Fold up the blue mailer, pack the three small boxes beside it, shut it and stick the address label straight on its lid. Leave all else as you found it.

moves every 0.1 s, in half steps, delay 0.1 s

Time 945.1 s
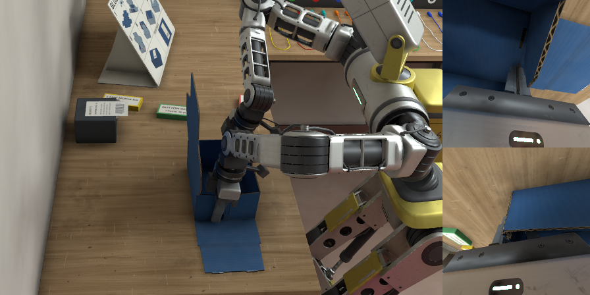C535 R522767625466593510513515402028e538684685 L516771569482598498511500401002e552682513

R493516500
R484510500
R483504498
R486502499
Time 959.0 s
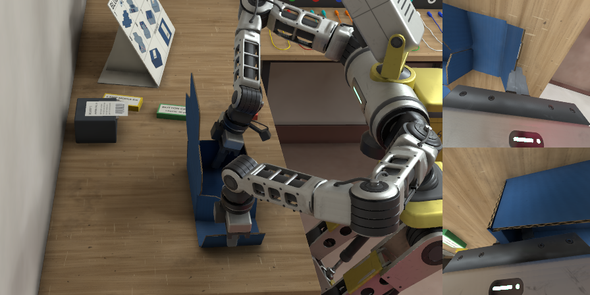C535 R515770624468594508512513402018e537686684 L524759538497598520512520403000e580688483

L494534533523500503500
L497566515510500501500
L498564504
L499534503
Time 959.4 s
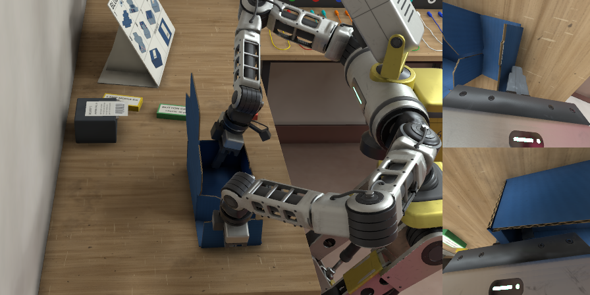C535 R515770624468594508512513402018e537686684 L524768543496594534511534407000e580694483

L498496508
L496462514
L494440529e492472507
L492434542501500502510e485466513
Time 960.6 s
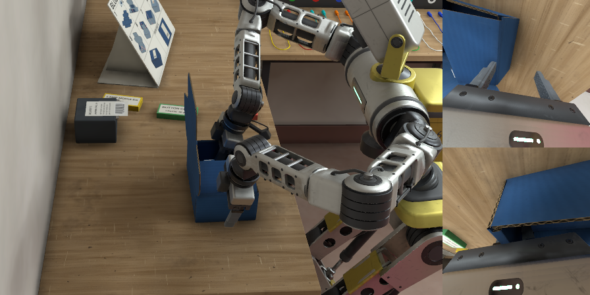C535 R515770624468594508512513402018e537686684 L521752559480592533511535407067e577687486

L488502571497496511500e450476542
L489514569495494512511
L493530548482494513500
L495540524470496512495
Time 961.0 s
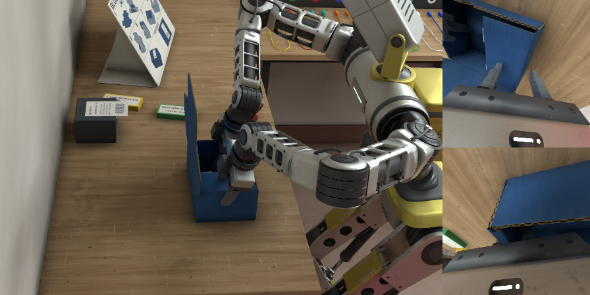C535 R515769624468594508512513402018e537686684 L519753573472592528512532406058e567683494

L497546506466498505500
L499552498467500498490
L499550489470500496490
L499542487477500497490
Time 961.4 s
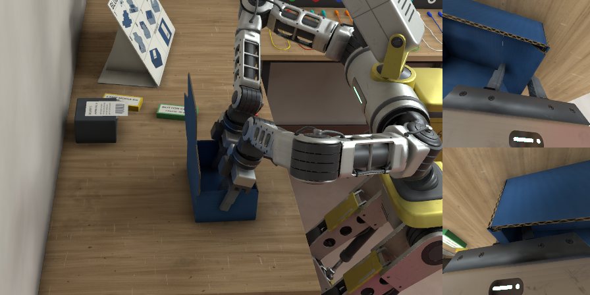C535 R515769624468594508512513402018e537686684 L520762574468595503512508401044e556680507

L499524487487500498490
hold
hold
hold
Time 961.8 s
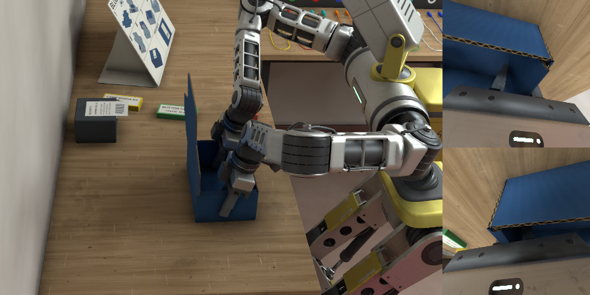C535 R515769624468594508512513402018e537686684 L520766572469595496512500401034e553681512

L492506486500500500481
L485510478500500500485
L484518488
L486522492
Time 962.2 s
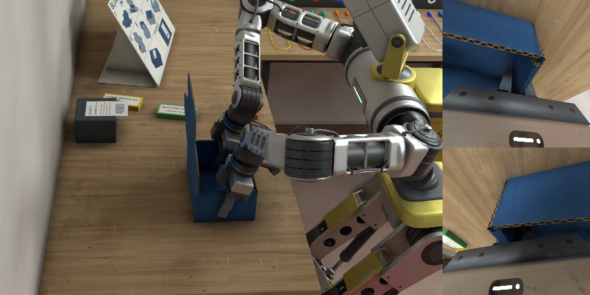C535 R515770624468594509511513401018e537686684 L518767570469595497512500401019e554682510

L493516495
L495510496499498498481
hold
hold
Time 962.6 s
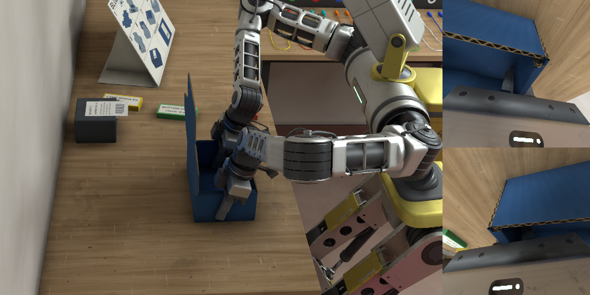C535 R515770624468594509512513402018e537686684 L518768569470595496512500401009e553683510

hold
hold
L493508500501500502500
hold
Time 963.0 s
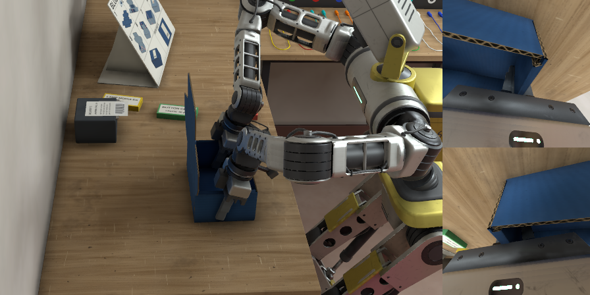C535 R515770624468594509512513402018e537686684 L518768569470595496512500401008e553683510

hold
L494504497486500499510e486488531
L494502494471500498508
L496502493474498499500
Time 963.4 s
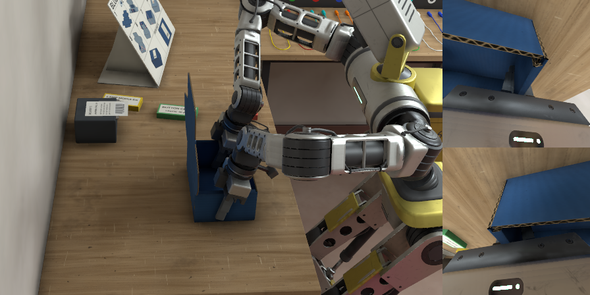C535 R515769624468594508512513401018e537686684 L518768569470595492511495401018e553682512

L498506497
L497516499496498500497
L496530500
L498544501
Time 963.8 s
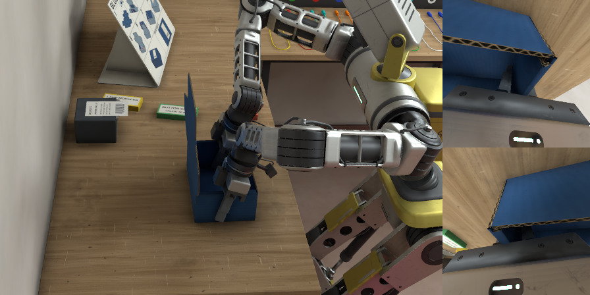C535 R515769624468594508512513402018e537686684 L518769568470594485512488401018e551681516

L498552501496500498500
L497550499
L496542500
L494530501
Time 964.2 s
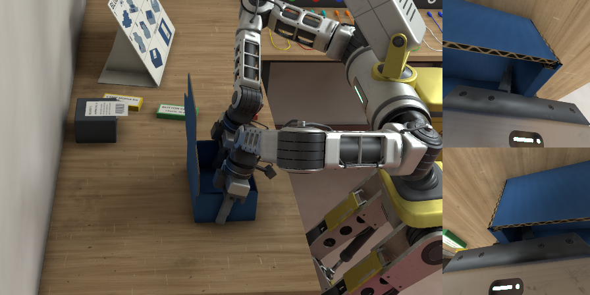C535 R515769624468594508512513402018e537686684 L518770568473595485513488402018e550682516

L494516501
L494512501
L492512502
hold
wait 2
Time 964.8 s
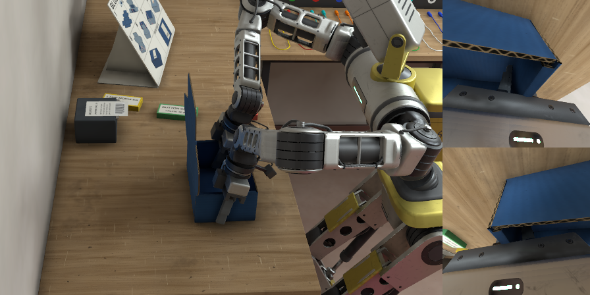C535 R515769624468594508512513402018e537686684 L518770568474595485513488402018e550682516

R499510503506500503512 L492504502494502506513
R501494502 L493490504
R506454499 L501452506496502505500
R510414497503500505522 L511412507
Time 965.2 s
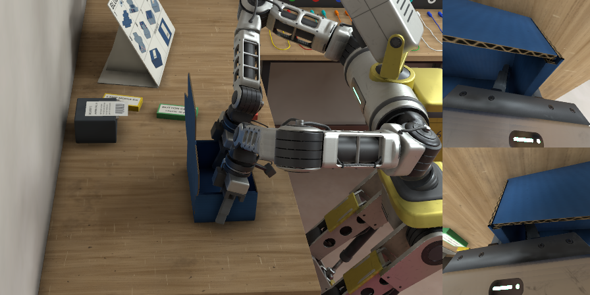C535 R515768624469594510512515402030e537686683 L518768568473595484512487402031e550681517

R506402506499502503500 L520398498500502500500e534440483
R496412521497504499530 L526408485502500496500
R476436546496506498500 L533428461508500493500
R461460568495510496500 L541450435513502490500
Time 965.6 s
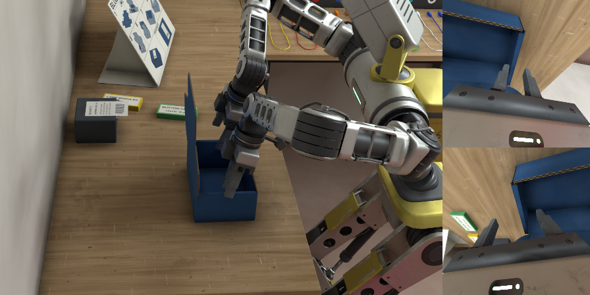C535 R515748627468594510510514401082e542676689 L523747567473595486511488401031e557670512

R453488582495510496500e538508566 L542476416515502489500
R455510590495508496500 L540494408512502489500
R457524594495508496500 L538504405512502489500
R459530593495510496500 L534506411510502490500e593546429
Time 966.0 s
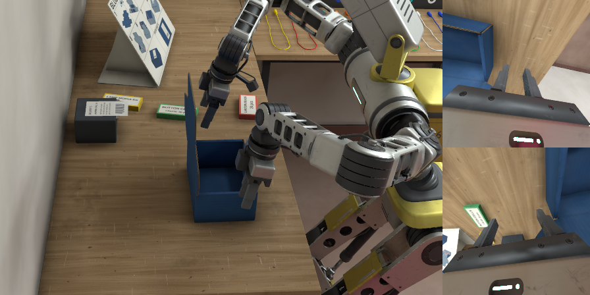C535 R506746646472596508503509401082e551678703 L532742548481598496509498400031e575673491

R459530590495510496500 L521504444506500494500e557526463
R459530593495508496500 L508502482
R457530594495508496500 L499502498499500498500
R459528593496510498500
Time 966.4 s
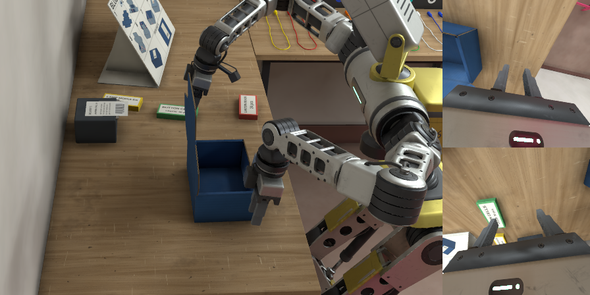C535 R496752667476597506497505400082e558684713 L536742538484599501509502400031e589680481

R459524590496510498500 L500502500
R461524585494508497500
R477514552
R494504517500502500500
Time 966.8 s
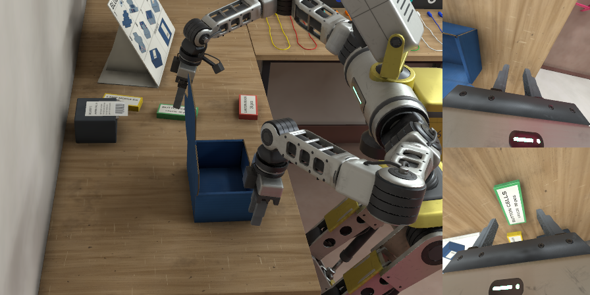C535 R488758686479598503491501400082e562690718 L535743538485599500509502400031e588680482

hold
R499500498
hold
hold
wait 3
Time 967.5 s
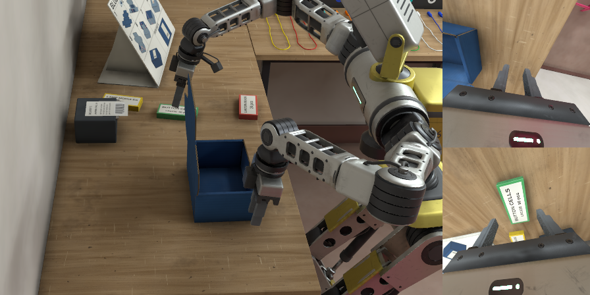C535 R488758686478598504490502400082e562690718 L535743538485599500509502400031e588680482

R502500499
hold
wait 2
R500536500e493504495
R502568499
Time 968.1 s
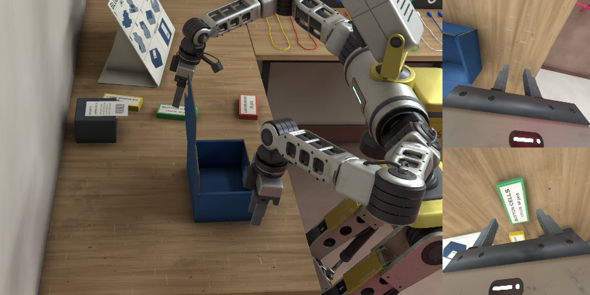C535 R488758686478598504490501400082e562690718 L535743538485599500509502400031e588680482

R500566500
R500546500
R502524499
hold
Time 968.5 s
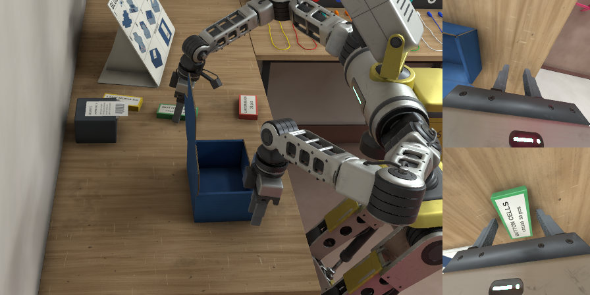C535 R488771686479598504490502400082e560693717 L535743538485599500509502400031e588680482

hold
R500500500500500500497
hold
hold
R500500500500500500497
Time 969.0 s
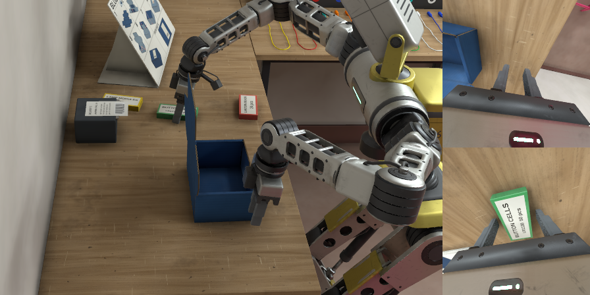C535 R488771686478598504490502400079e560694717 L535743538485599500509502400031e588680482

hold
R500500500500500500497
hold
R500500500500500500497
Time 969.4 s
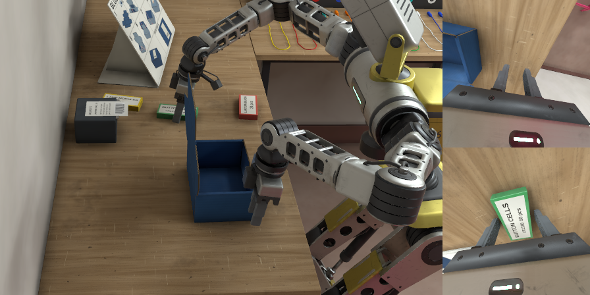C535 R488771686478598504490502400073e560694717 L535743538485599500509502400031e588680482

hold
R500500500500500500497
hold
R500500500500500500497
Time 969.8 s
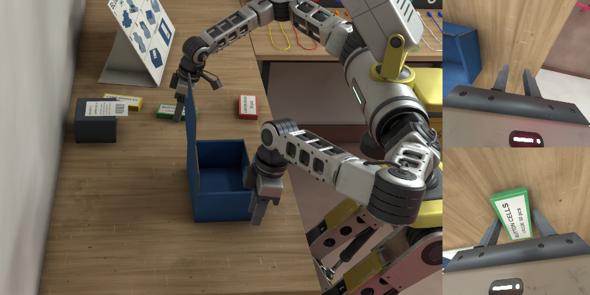C535 R488771686478598504490502400067e560694717 L535743538485599500509502400031e588680482

hold
R500500500500500500497
hold
R500502500500500500497
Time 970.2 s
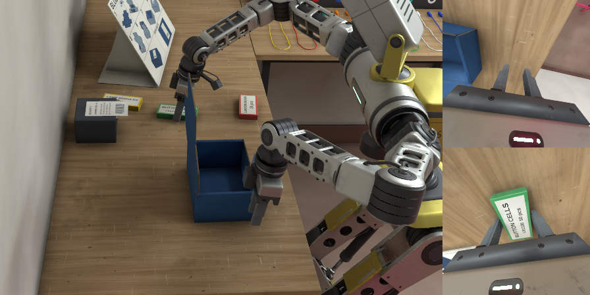C535 R488771686478598504490502400061e560694717 L535743538485599500509502400031e588680482

hold
R500500500500500500497
hold
R500500500500500500497
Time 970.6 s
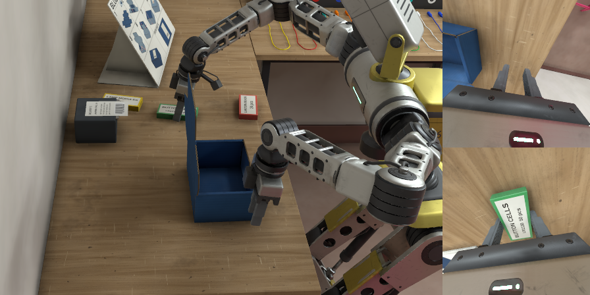C535 R488771686478598504490501400055e560694717 L535743538485599500509502400031e588680482

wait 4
R504474495
R510450485
R527448455500496500500
R545458426501494497500
